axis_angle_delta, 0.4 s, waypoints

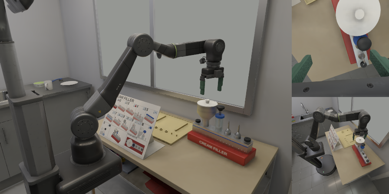R 639 -300 355, 0 0 -100, 96 -27 0, 110. Base. Camera -298 -807 665, 65 70 -32, 73 -69 -2

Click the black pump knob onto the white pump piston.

done
